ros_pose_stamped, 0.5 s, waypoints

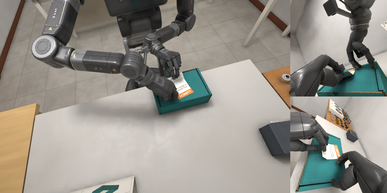R 454 18 895, 0 0 -100, 44 90 0, 47, tips 15 15 125, 24 77 125, 7 78 125, -10 40 66, -22 39 59. L 383 86 912, 76 21 -62, -53 -36 -77, 0, tips 15 -41 124, 25 -48 124, 9 -52 125, -10 -43 56, -22 -42 51. Base. Camera 763 -57 1467, -49 -1 -87, 20 97 -12
right_pose: {position: {x: 0.4542, y: 0.0184, z: 0.8947}, orientation: {x: 0.227, y: 0.974, z: 0.001, w: 0.001}}
right_gripper: {position: 0.0471}
right_thumb: {thumb_x: 0.0149, thumb_y: 0.0154, thumb_z: 0.1246}
right_index: {index_x: 0.0242, index_y: 0.0775, index_z: 0.1252}
right_middle: {middle_x: 0.0066, middle_y: 0.0775, middle_z: 0.1253}
right_ring: {ring_x: -0.0101, ring_y: 0.0404, ring_z: 0.0664}
right_little: {little_x: -0.0217, little_y: 0.0389, little_z: 0.0595}
left_pose: {position: {x: 0.3831, y: 0.0859, z: 0.9118}, orientation: {x: -0.769, y: 0.467, z: -0.299, w: 0.319}}
left_gripper: {position: 0.0000}
left_thumb: {thumb_x: 0.0150, thumb_y: -0.0407, thumb_z: 0.1236}
left_index: {index_x: 0.0251, index_y: -0.0481, index_z: 0.1244}
left_middle: {middle_x: 0.0088, middle_y: -0.0519, middle_z: 0.1250}
left_ring: {ring_x: -0.0103, ring_y: -0.0430, ring_z: 0.0562}
left_little: {little_x: -0.0220, little_y: -0.0417, little_z: 0.0512}
base: {forward: 0.0000, left: 0.0000, turn_left: 0.000}

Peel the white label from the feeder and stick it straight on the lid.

right_pose: {position: {x: 0.4536, y: 0.0170, z: 0.8892}, orientation: {x: 0.226, y: 0.974, z: 0.000, w: 0.000}}
right_gripper: {position: 0.0461}
right_thumb: {thumb_x: 0.0150, thumb_y: 0.0159, thumb_z: 0.1248}
right_index: {index_x: 0.0242, index_y: 0.0774, index_z: 0.1252}
right_middle: {middle_x: 0.0059, middle_y: 0.0771, middle_z: 0.1246}
right_ring: {ring_x: -0.0102, ring_y: 0.0404, ring_z: 0.0665}
right_little: {little_x: -0.0214, little_y: 0.0390, little_z: 0.0596}
left_pose: {position: {x: 0.4080, y: 0.0936, z: 0.9416}, orientation: {x: -0.769, y: 0.467, z: -0.298, w: 0.319}}
left_thumb: {thumb_x: 0.0200, thumb_y: -0.0687, thumb_z: 0.1106}
left_index: {index_x: 0.0187, index_y: -0.0341, index_z: 0.1166}
left_middle: {middle_x: 0.0056, middle_y: -0.0400, middle_z: 0.1184}
left_ring: {ring_x: -0.0104, ring_y: -0.0432, ring_z: 0.0558}
left_little: {little_x: -0.0214, little_y: -0.0417, little_z: 0.0520}
